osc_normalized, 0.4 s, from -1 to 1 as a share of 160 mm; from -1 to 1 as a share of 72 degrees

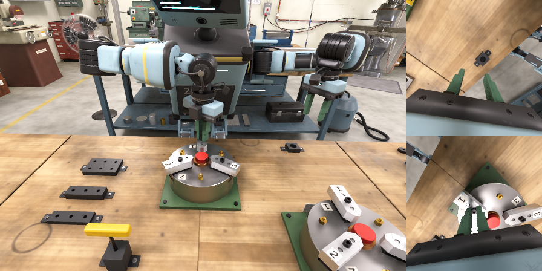R 469 -30 126, 0 0 -100, 63 77 0, 12. L 410 345 171, 0 0 -100, -90 -44 0, 44. Base. Camera 1016 -58 480, -84 5 -54, 5 100 2

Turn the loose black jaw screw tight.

[0.000, 0.000, 0.000, -0.001, 0.003, -0.452, 0.50, 0.000, 0.000, 0.000, 0.000, 0.000, 0.000, 0.20, 0.000, 0.000, 0.000]
